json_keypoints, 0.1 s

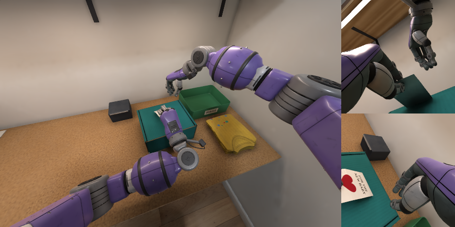R 636 -14 198, 2 3 -100, 54 84 4, 14, tips 15 32 124, 21 61 126, 4 61 125, -13 62 122. L 524 20 179, 85 33 -42, -35 -24 -90, 0, tips 15 -38 123, 21 -49 125, 4 -52 124, -13 -47 122. Base. Head 0 46. Camera 166 0 538, 70 0 -72, 0 -100 0
{"right": {"points": [633.5, -17.9, 318.0, 626.7, -28.3, 197.4, 645.0, 0.1, 198.7], "thumb": [14.9, 32.4, 124.1], "index": [20.7, 61.3, 125.7], "middle": [4.4, 61.1, 124.9], "ring": [-13.0, 62.0, 121.9]}, "left": {"points": [422.3, -18.8, 229.3, 520.7, 17.8, 170.2, 527.7, 22.7, 188.3], "thumb": [15.3, -38.0, 122.8], "index": [20.6, -48.9, 124.6], "middle": [4.2, -51.8, 124.1], "ring": [-12.7, -47.1, 122.1]}, "base": [0.0, 0.0, 0.000], "head": [0.000, 0.802]}

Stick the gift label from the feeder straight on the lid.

{"right": {"points": [633.6, -18.1, 318.1, 626.9, -28.3, 197.5, 645.0, -0.2, 198.8], "thumb": [15.0, 32.3, 124.1], "index": [20.6, 60.8, 125.8], "middle": [4.4, 61.3, 124.9], "ring": [-13.0, 61.9, 121.9]}, "left": {"points": [417.5, -20.4, 222.9, 514.2, 15.7, 160.9, 521.7, 20.7, 178.8], "thumb": [15.9, -44.1, 120.9], "index": [20.1, -43.5, 122.4], "middle": [4.3, -50.1, 123.4], "ring": [-12.7, -47.0, 122.0]}, "base": [0.0, 0.2, 0.000], "head": [0.000, 0.804]}
